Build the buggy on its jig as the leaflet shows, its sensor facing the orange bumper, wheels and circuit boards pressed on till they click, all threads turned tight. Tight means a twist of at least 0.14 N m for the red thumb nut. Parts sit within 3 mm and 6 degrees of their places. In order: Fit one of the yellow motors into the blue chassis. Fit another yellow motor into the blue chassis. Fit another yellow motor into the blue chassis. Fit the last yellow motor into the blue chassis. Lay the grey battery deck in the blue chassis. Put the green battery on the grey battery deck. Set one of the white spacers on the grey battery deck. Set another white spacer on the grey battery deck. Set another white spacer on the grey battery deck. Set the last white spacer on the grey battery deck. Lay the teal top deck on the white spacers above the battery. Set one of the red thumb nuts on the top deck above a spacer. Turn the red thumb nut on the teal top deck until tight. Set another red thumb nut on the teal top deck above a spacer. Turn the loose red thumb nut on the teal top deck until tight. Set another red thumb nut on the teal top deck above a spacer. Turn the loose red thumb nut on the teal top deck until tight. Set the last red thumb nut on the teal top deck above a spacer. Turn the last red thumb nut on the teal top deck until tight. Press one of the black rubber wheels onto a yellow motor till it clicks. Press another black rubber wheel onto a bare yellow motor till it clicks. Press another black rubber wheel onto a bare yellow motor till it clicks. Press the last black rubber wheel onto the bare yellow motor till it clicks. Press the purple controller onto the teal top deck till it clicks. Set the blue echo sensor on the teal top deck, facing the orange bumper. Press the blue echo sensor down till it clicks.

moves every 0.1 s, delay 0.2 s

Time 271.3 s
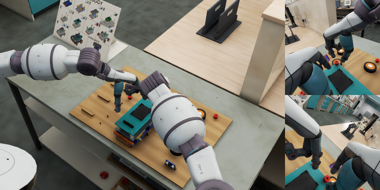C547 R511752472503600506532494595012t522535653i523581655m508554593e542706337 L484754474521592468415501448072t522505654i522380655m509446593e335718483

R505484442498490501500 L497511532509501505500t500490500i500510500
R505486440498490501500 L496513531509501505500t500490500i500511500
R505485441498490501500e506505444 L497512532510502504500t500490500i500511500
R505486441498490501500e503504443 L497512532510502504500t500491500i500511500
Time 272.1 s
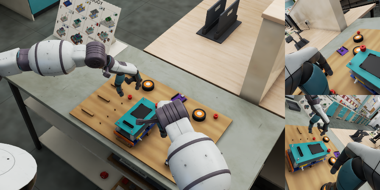C547 R515740426502600503506497600013t521534653i523581655m508554593e549708294 L481764502507600493412503452035t522482654i522407655m509446593e339718484

R504487448498491501500e495519460 L499524511504501502500t500500499
R504490457497493501500e494511467 L499528505t500495499i501510499m500500498
R503496471497495501500 L499527501501500500500t500499500i500502500m499500500
R501503484498497501500 L499519501t500496500
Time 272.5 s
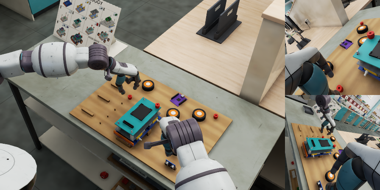C547 R516735403501600502493498600013t521534653i523581655m508554593e547715273 L480772509503600500411503454024t521474653i522413655m509446592e340720484

R500507493 L500510500t500499500i500499500
Lt500497500i500499500m500500501
Lt500498500
hold
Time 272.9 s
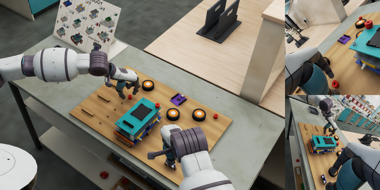C547 R517735397500600500489500599013t521534653i523581655m508554593e545717266 L480779509504600501411504454020t522471653i523416655m508446592e340724484

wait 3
R500498499
hold
R500499499
hold
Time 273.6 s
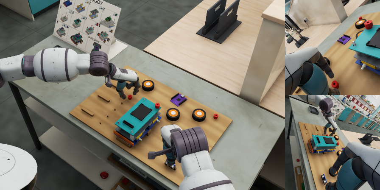C547 R517735397500600499489501599013t521534653i523581655m508554593e545717266 L480779509504600501411504454018t522469653i523415655m508446593e340724484

hold
L500505501e502499500
L500510502e501500500
L500512502
L500512500
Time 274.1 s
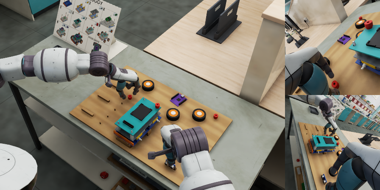C547 R517735396500600499489501599013t521534653i523581655m508554593e545717266 L480779509504600501411504454018t522469653i523415655m508446593e340724484

L500506500
hold
L500505500t500498500i500503500
Lt500496500i500505500
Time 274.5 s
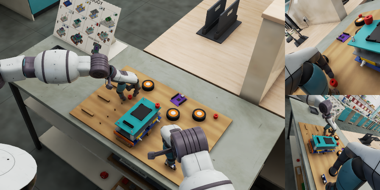C547 R517735396500600499489501599013t521534653i523581655m508554593e545717266 L480783509504600501411504454018t521469653i523415655m508446593e340725484

hold
Lt500496500i500505500
Lt500495500i501505500
Li501505500
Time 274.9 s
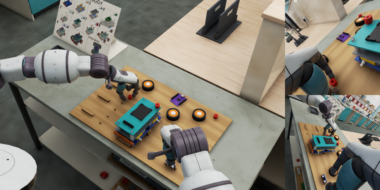C547 R517735396500600499489501599013t521534653i523581655m508554593e545717266 L480783509503600501411503454015t521468653i523419655m508446593e340725484

Lt500494500i501505500
L501505501t500493500i500505500
Li500505500
Lt500491499i500505500
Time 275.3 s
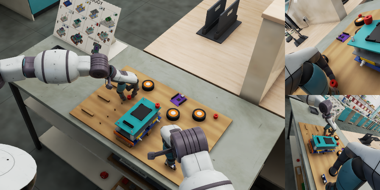C547 R517735396500600499489501599013t521534653i523581655m508554593e545717266 L480782509503600500411503454011t521467654i524425655m508446593e340725484

Lt500490499i500505500
Lt500493498i500502499
Lt501490497i501505498m500500499
Lt501486496i501508497m500501496
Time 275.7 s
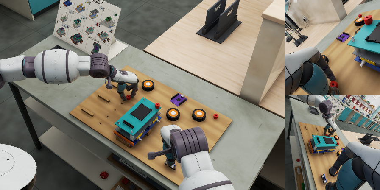C547 R517735396500600500489501599013t521534653i523581655m508554593e545717266 L480782509503600500411503454008t521466655i524429656m508446593e340725484

Lt501484496i501509497
Lm500500496
Lm500500496
Lm500500496
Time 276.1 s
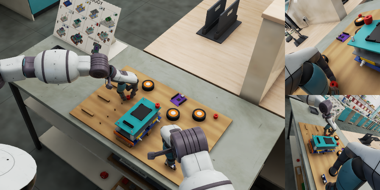C547 R517735396500600499489501599013t521534653i523581655m508554593e545717266 L480782509503600500411503454006t521465654i524431655m508447590e340725484

Lm500500496
Lm501500496
hold
Lm500500496
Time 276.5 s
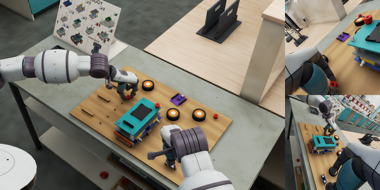C547 R517735396500600500489501599013t521534653i523581655m508554593e545717266 L480782509503600500411503454006t521465654i524431655m508446585e340725484

hold
hold
L501501501m500498498
L501496501
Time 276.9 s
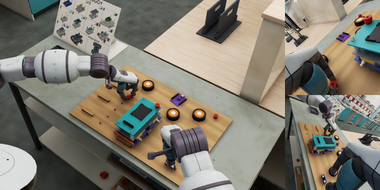C547 R517735396500600500489501599013t521534653i523581655m508554593e545717266 L480782509503600500411503454006t521465654i524431655m509446580e340725484

L501486501
L500475499t502489498
R499499499 L500467495e501485499
L501465489e500481498
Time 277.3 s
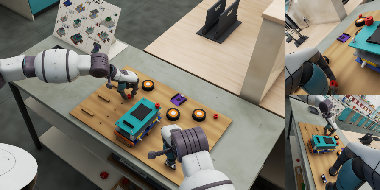C547 R517735396500600499489501599013t521534653i523581655m508554593e545717266 L480780510503600500411503454006t521463653i524429655m509444579e340724484

L502467476500501501500
L504471462
L505478448499502501500
L507482441499502501500e506484498
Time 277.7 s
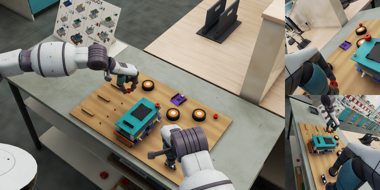C547 R517735396500600499489501599013t521534653i523581655m508554593e545717266 L480765502503600501411503455006t521463654i524429655m509444579e340716484

L507484437499502501500
L507484436499502501500
L506485436499502501500e517485498
L507485437499503501500e520481496
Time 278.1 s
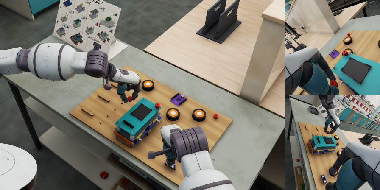C547 R517735396500600499489501599013t521534653i523581655m508554593e545717266 L483758481503600500410503456006t521463654i524429655m509444579e342711483

L506486442
L505489449499502501500
L504498463
L502508477499501501500
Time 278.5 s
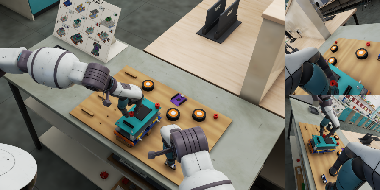C547 R517735396500600499489501599013t521534653i523581655m508554593e545717266 L485751452502600500409502459006t521463654i524429655m509444579e352703481

L501515489
L500517497e501504501
L500512500e499503501
hold
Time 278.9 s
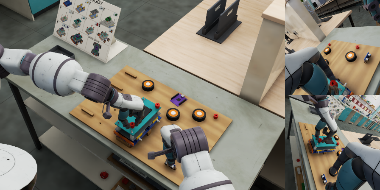C547 R517735396500600499489501599013t521534653i523581655m508554593e545717266 L486754443501600499408501460006t521463654i524429655m509444579e355704481

hold
hold
L499501500499500502500
L498502500499500504500
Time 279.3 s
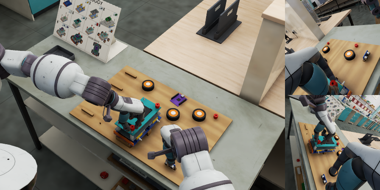C547 R517735396500600499489501599013t521534653i523581655m508554593e545717266 L486757443501600499408501461006t521463654i524429655m509444579e355705481

L499501500499500503500
hold
L500500500
hold
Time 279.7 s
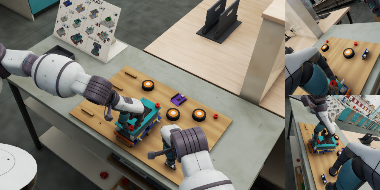C547 R517735396500600499489501599013t521534653i523581655m508554593e545717266 L485757443497600498408497461006t521463654i524429655m509444579e356704481

hold
L500502500
L500503500
L500505500501500501500
L500505500
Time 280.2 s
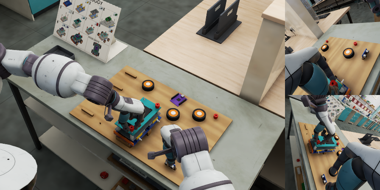C547 R517735396500600499489501599013t521534653i523581655m508554593e545717266 L485758443497600498408497461006t521463654i524429655m509444579e356704481

L500506500500500500500
L499506500
L499505500
L500504500
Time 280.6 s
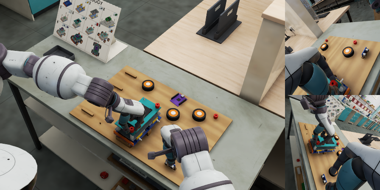C547 R517735396500600499489501599013t521534653i523581655m508554593e545717266 L485760443497600498408496460006t521463654i524429655m509444579e356705481

L500500500
hold
hold
hold
